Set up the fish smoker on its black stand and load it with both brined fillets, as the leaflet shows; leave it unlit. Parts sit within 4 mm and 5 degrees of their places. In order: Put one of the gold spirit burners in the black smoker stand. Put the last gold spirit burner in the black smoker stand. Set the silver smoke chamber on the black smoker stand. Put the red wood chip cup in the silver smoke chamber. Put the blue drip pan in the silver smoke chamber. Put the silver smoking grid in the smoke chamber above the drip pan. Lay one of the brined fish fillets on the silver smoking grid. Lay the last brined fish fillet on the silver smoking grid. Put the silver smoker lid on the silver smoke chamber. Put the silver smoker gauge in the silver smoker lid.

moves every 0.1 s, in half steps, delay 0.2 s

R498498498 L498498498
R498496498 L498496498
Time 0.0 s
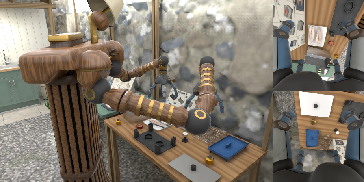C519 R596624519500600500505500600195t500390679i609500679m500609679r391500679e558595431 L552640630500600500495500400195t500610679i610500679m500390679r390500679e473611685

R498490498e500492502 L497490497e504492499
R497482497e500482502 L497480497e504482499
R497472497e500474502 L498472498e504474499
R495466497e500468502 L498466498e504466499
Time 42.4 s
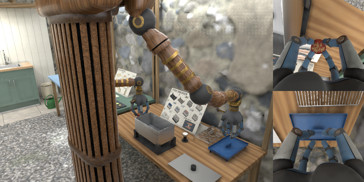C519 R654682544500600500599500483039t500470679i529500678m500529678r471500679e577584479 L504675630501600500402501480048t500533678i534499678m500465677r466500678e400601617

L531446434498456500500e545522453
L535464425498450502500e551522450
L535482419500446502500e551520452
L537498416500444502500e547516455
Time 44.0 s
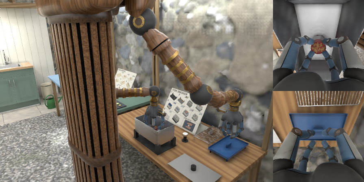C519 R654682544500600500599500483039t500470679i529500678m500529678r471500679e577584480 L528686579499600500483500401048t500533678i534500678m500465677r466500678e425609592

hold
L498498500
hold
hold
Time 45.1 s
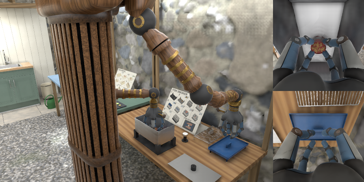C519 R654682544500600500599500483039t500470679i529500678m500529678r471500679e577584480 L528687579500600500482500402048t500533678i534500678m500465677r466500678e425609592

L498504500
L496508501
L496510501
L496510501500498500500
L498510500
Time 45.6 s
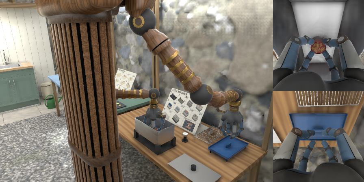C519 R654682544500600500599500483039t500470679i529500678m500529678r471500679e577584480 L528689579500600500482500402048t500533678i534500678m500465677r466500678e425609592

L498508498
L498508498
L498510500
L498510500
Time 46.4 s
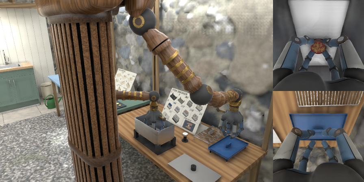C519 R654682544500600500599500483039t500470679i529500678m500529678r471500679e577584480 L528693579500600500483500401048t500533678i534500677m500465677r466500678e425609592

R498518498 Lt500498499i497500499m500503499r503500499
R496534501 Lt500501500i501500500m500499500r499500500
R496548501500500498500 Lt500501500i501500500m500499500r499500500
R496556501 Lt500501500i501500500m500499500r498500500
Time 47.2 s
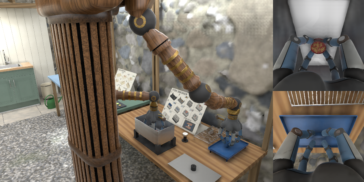C519 R654699544500600500599500483039t500470679i529500678m500529678r471500679e578584488 L528693579500600500483500401057t500538678i538500678m500461678r462500678e425609592

R496508501
R496502499
hold
hold
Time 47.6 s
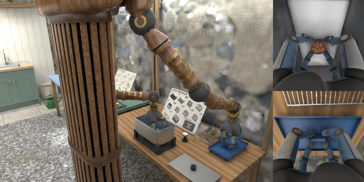C519 R654702544500600500599500483039t500470679i529500678m500529678r471500679e578584490 L528693579500600500483500401066t500543678i543500679m500457679r458500679e425609592

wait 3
R496496501
hold
R496496501
hold
hold
Rt500503500i498500501m500498501r503500500
Rt500509500i492500501m500493501r509500500
Rt500513500i488500500m500488500r512500500
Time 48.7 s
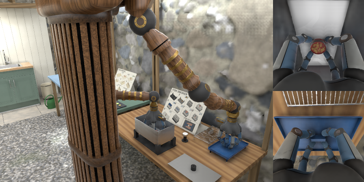C519 R654702544500600500599500483037t500472679i529500679m500529679r472500679e578584490 L528693579500600500483500401066t500543678i543500679m500457679r458500679e425609592

Rt500513500i487500500m500487500r513500500
Rt500503498i494500497m500494497r505500497
Rt500506494i490501493m500490493r510500493
Rt500511491i485501489m501484488r516499488
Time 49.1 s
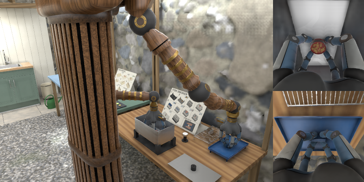C519 R654702544500600500599500483019t500481681i519499680m499520680r480501680e578584490 L528693579500600500483500401066t500543678i543500679m500457679r458500679e425609592

Ri486502491m502485491r515498491
Rt500509495i488503493m503488493r513496492
Ri489505494m504489494r512494493
Rr512493493
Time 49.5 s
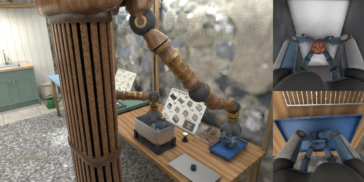C519 R654703544500600500599500483014t500483677i516497676m498516676r483503676e578584490 L528693579500600500483500401066t500543678i543500679m500457679r458500679e425609592

Rt500509495i489506494m505489494r512492493
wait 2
R498484500i489507494m506490494r512491493 L496486501
R496468501e502498481 L496472501
R488450503500498500500i489508494r512489493e497500468 L496450501e502500508
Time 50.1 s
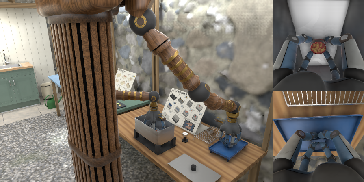C519 R654702544500600500599500483014t500483677i516497676m498516676r483503676e578584489 L528693579500600500483500401066t500543678i543500679m500457679r458500679e425609592

R479436509500494500500t500510494i488508493m506488493r513489492e491504467 L496432501
R463430520500488500500t499512493i486508491m507486492r516489490e483508469 L495418507500498500500
R447430530500482500500t499514492i483508490m507484490r518489489e480512474 L496412521500492500500
R433438539500476502500t499514491i482508489m507483489r519488488e479512480 L497420542500486502500
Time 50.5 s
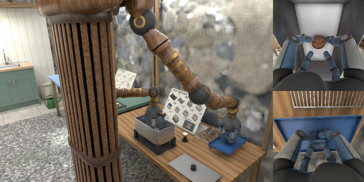C519 R652691546501600500599499486014t500483677i516497676m498516676r483502676e574586481 L528680579500600499483500401066t500543678i543500679m500457679r458500679e424609594

R424446545498472502500t499514491i482509489e481512488 L497432560500480502500
R420450546498470502500t499514491m508483490r519487488e482510492 L497450579500472502500
R418450547498470502500e485508495 L498468593500468502500
R416452545498470502500e489506496 L497482599500466500500
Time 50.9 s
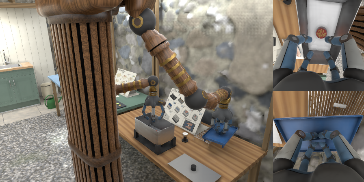C519 R637678555501600500600499505013t500483676i515497676m498516676r484503676e568590476 L528664590501600499496499400066t500543678i543500679m500457679r458500679e425609593

R413454543500470502500t499514491i483510489r519486488e491506498 L496492601502464500500
R411456542500470502500e492504500 L496500601502464502500
R409460540498468502500t499515491i482511489m509483490r519485488e495504503 L496504601502464500500
R408462537498468502500e497504505 L497508601502464500500
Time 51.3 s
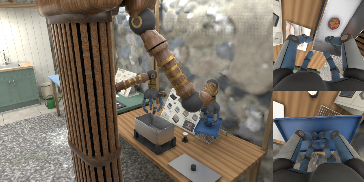C519 R619667564501600501596499528013t500483676i515497676m498516676r484502676e564592474 L528661612500600499523499403066t500543678i543500679m500457679r458500679e428609592

R407462535498468502500e499502504 L497514601502464500500
R404462531498468502500e501500506 L497516601502464500500
R404464527500466502500t499515491i482512489m510483490e501500506 L495518599504466499500
R401470524500466502500e501500506 L497516589504470499500
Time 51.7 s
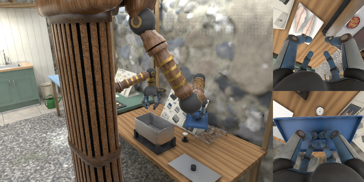C519 R597658573501600500585499553013t500483677i515497676m498516676r484502676e563593474 L528664637500600498552499414066t500543678i543500679m500457679r458500679e436609590

R398476520498466502500t499515491m511483489 L498514574504474499500
R398484518498466502500t499515491 L497510552502480500500
R397490514498466502500t499515491 L497506533502488500500
R394494511500466502500t499515491i482513488 L497500515
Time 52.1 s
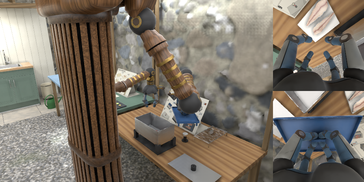C519 R578653577500600500571500571013t500483677i515497676m498516676r484502676e562593474 L528667653500600499567499426066t500543678i543500679m500457679r458500679e447608589

R393496509500466502500t499515491m512483489
R393496505500466502500t498515491 L498498498
R394496503500468502500t498515491 L498500498502500500500
R400498501498470502500t498515491
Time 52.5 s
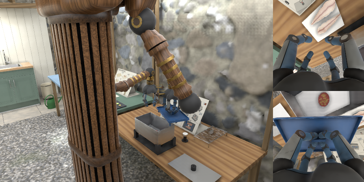C519 R552652579500600500547500588013t500483677i516498676m498516676r484502676e562593476 L527667656500600500569499428066t500543678i543500679m500457679r458500679e448608589

R408500500498470502500t498515491i482514488m513483489
R424504500500476502500t498515491
R447508499500484502500t498515491
R469508499500490502500t498515491
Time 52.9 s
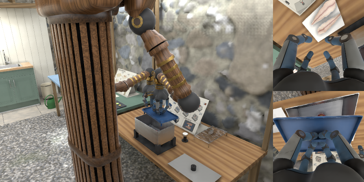C519 R534653580499600500528500596013t500483677i516498676m498516676r484502676e563594481 L527667656500600500569500428066t500543678i543500679m500457679r458500679e447608589

R485506497t498515491
Rt498515491i482515488m514483489
Rt498515491
R500498500t498515491
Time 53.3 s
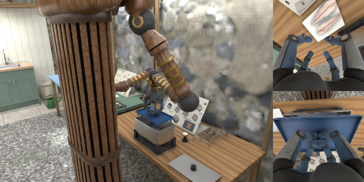C519 R528655580499600500522500597013t500483677i516498676m498516676r484502676e562594481 L527667656500600500569500428066t500543678i543500679m500457679r458500679e447608589

Rt498515491
Rt498515491
Rt498515491m515483489
R497498497t498515491
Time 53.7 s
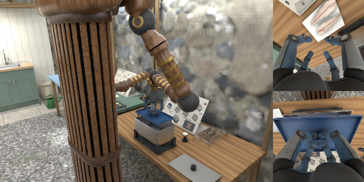C519 R528655580499600500523500597013t500483677i516498676m498516676r484502676e562594481 L527667656500600500569500428066t500543678i543500679m500457679r458500679e447608589

Rt498515491
Rt498515491
Rt498515491
Rt498515491
Rt498515491
R498500498t498515491
R498504498500498500500t498515491
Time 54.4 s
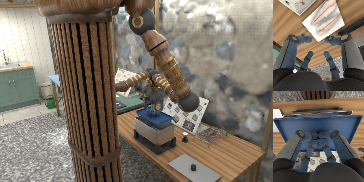C519 R528655579498600500523500597013t500483677i516498676m498516676r484502676e562594481 L527667656500600500569500428066t500543678i543500679m500457679r458500679e447608589

R498514500t498515491
R498526500500498500500t498515491
R500538498500496500500t498515491
R500552498t498515491
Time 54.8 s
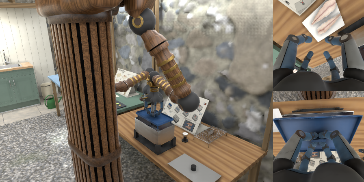C519 R528660580498600500521500598013t500483677i516498676m498516676r484502676e563594481 L527667656500600500569500428066t500543678i543500679m500457679r458500679e447608589

R498560498t498515491
R498562498t498515491
R498562498502500500500t498515491
R498560498t497515491
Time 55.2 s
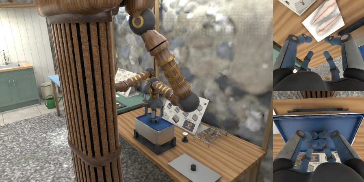C519 R528674579498600500520501598013t500483677i516498676m498516676r484502676e562594481 L527667656500600500569500428066t500543678i543500679m500457679r458500679e447608589

R498552498t497515491e486508501
R498540498t497515491
R498526498t497515491
R498514498t497515491
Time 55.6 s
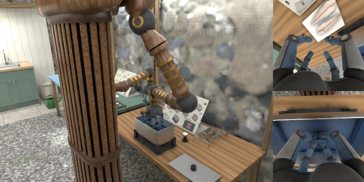C519 R528685579499600500520500598013t500483677i516498676m498516676r484502676e560596482 L527667656500600500569500428066t500543678i543500679m500457679r458500679e447608589

R500506498t497515491
Rt497515491
Rt497515491
Rt497515491
Rt497515491
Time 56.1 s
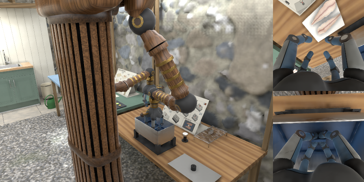C519 R528687579499600501520500598013t500483677i516498676m498516676r484502676e560596482 L527667656500600500569500428066t500543678i543500679m500457679r458500679e447608589

R498498498t497515491i483515489
Rt497515491
Rt497515491
Rt497515491
Rt497515491
Rt497515491
Rt497515491
Rt497515491
Rt498511494i487510493m509487493r514490492
Rt499503498i496503498m503496498r504497498
Rt500499500i501500500m500501500r499500500
Rt500499500i501500500r499500500
Rt500498500i502501500m501502500r498499500
Rt500498500i503501500m501502500r498499500
Rt500497500i504501500m502504500r496498500
Rt500497500i504501500
Ri502501500
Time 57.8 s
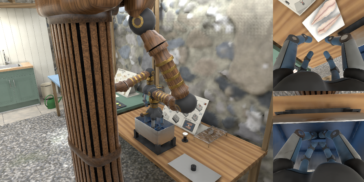C519 R528687579499600500520500598021t500479677i519497676m498519676r480503677e560596482 L527667656500600500569500428066t500543678i543500679m500457679r458500679e447608589

Rt500499500i502501500
Rt500498501i503501501m500503501r497499501
Rt500497501i504501502m501504502r497499502
Ri504501502m501504502r496499502
Rt500498501r497499501
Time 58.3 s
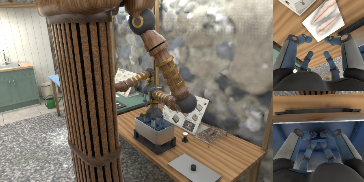C519 R528687579499600500520500598029t500475678i524499678m499524678r476501678e560596482 L527667656500600500569500428066t500543678i543500679m500457679r458500679e447608589

Ri502501501
R498498498r498499501
R498488500m500501500
R500472500
R504448499
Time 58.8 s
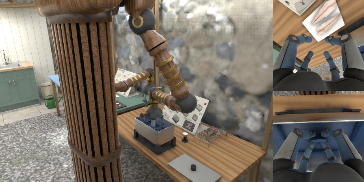C519 R528686579499600501520500598032t500474679i526500679m500526678r473500679e560596482 L527667656500600500569500428066t500543678i543500679m500457679r458500679e447608589

R510430500500498500500t500496500i503500500m500504500r497500500
R525420501500494500500t500491500i509500500m500509500r492500499
R543420501500490498500t500486500i514500500m500514501r486500500
R566436502498484498500t500488500i513500500m500513501e536476496
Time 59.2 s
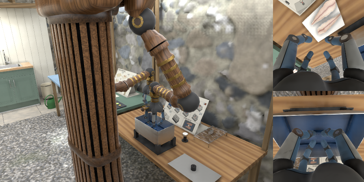C519 R533669580499600501517499599043t500468679i531500679m500531678r469500679e564593480 L527667656500600500569500428066t500543678i543500679m500457679r458500679e447608589

R586456502498480500500e542472495
R597476503500480500500m500504500e550464495
R603492504500478500500e553460497
R605502504500476500500
